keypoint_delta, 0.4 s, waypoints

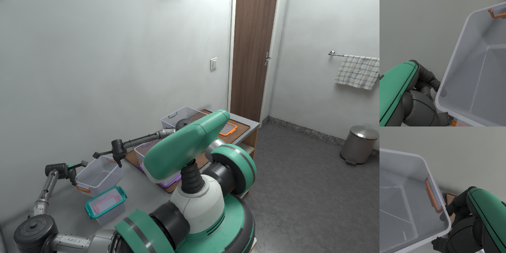R -435 765 859, -6 100 5, -41 -7 91, 13, tips 14 29 124, 14 70 125, 7 44 69, -10 41 62, -21 40 56. L -628 763 740, -6 100 6, 41 8 -91, 13, tips 13 -27 124, 15 -65 125, 7 -44 66, -10 -42 59, -21 -41 53. Base. Camera 866, -3 54 84, 100 6 0

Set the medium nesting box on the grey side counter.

R499511498494499513505501488t502517496i504481495m500500496r500501496l500501497 L502511501499500505503501497t503500500i501499500m500500503r500501502l500501502 B500500500
